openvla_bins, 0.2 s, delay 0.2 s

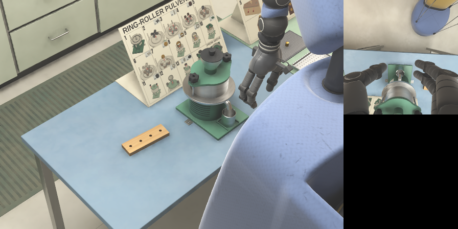R 272 -66 1661, -2 70 72, -73 48 -48, 70, tips 0 -47 177, 15 45 178, -15 45 178. Base. Camera 1360, 1 -70 -71

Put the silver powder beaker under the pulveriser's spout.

done
